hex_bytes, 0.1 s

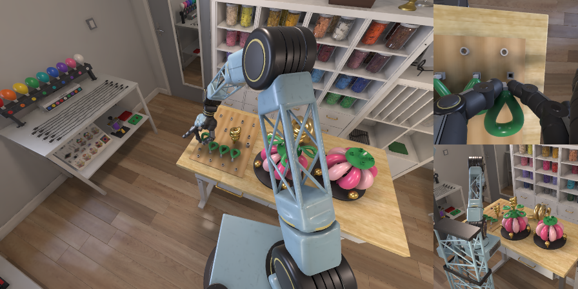R -82 748 600, -22 95 -22, -90 -12 41, 4, tips 0 -16 176, 30 105 172, 0 11 178, -30 99 174. Base. Camera 848, 0 79 61, 100 0 0

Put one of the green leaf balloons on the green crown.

7FC7216EC800800800FFF8008147F88008008008007E27EB8007ED7FF800800800
